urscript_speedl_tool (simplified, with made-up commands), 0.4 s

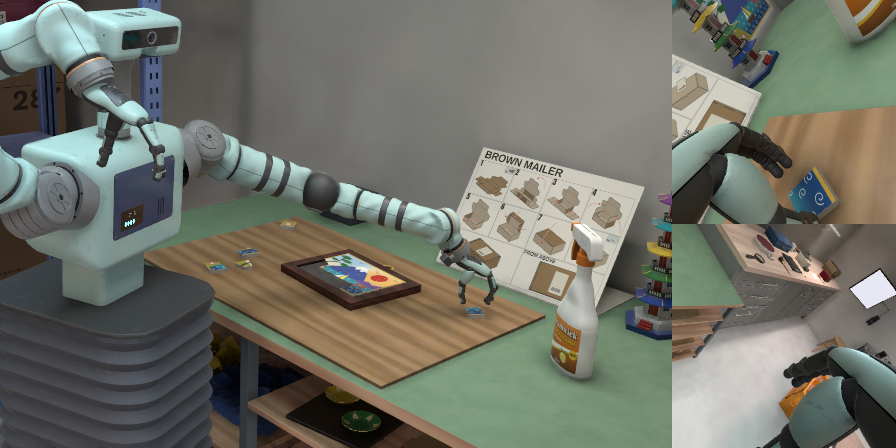R -267 339 1214, 0 100 0, 90 0 -44, 81, tips 13 -10 103, 18 89 104, 3 90 105. L 364 825 1944, 0 100 0, -99 0 -13, 45, tips 13 -10 104, 18 -68 105, 4 -68 106. Base. Camera 874, 2 32 95, 100 -5 0

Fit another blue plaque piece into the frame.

right: speedl(in_tool([0.000, 0.000, 0.000, 0.00, 0.00, 0.00]), a=5)
right: rq_move(0)
right: set_thumb([0.000, 0.000, 0.000])
right: set_index([0.000, 0.000, 0.000])
right: set_middle([0.000, 0.000, 0.000])
left: speedl(in_tool([0.001, -0.001, 0.024, 0.00, 0.00, 0.00]), a=5)
left: rq_move(113)
left: set_thumb([0.000, 0.000, 0.000])
left: set_index([0.000, 0.000, 0.000])
left: set_middle([0.000, 0.000, 0.000])
set_base([0.000, 0.000, 0.000])
